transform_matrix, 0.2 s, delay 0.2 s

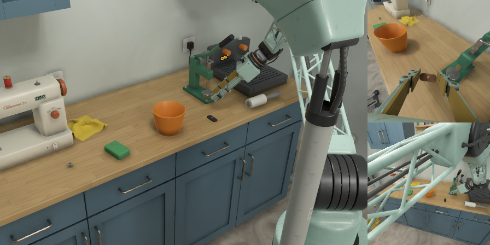R 959 -424 94, 45 50 -74, 73 -68 -2, 58. Camera -395 814 1093, 67 -51 -54, -60 -80 2
matrix: 0.516 0.731 0.447 0.959 0.531 -0.682 0.503 -0.424 0.673 -0.023 -0.740 0.094; gripper: 0.058

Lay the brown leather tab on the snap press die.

matrix: 0.517 0.707 0.483 1.012 0.516 -0.707 0.483 -0.500 0.683 0.000 -0.730 0.087; gripper: 0.049
